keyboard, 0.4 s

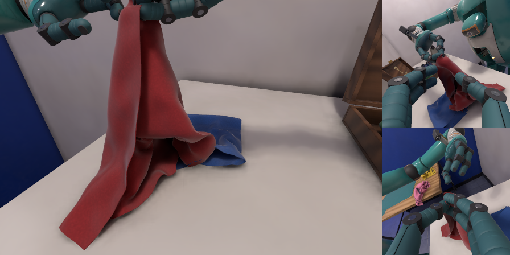R -42 -16 219, -87 44 20, 41 45 79, 0, tips 0 -2 144, 12 4 148, -12 2 147. L -123 0 276, 77 8 -63, -58 50 -65, 30, tips 0 24 145, 12 -23 147, -12 -23 147. Base. Head 20 31. Camera 199, 0 52 85, 100 0 0

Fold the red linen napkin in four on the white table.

R> d1 r7 s2 k7 e6 L> a10 f8 w5 k3 q4 j6
